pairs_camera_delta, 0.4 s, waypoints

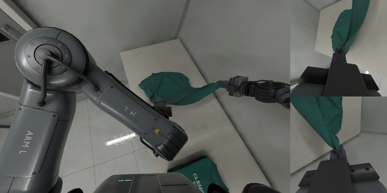R 446 -78 576, -19 -30 94, -24 -91 -34, 7. L 94 34 519, 23 -39 89, 24 91 33, 3. Base. Camera 870, 0 -36 -93

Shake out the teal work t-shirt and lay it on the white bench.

R: position x=+0 y=+0 z=+0 rotation rx=-0.2 ry=-0.4 rz=+0.1 grip=-2 | L: position x=+0 y=+0 z=+0 rotation rx=-0.1 ry=+0.0 rz=-0.1 grip=-2 | base forward=+0 left=+0 turn_left=+0.0
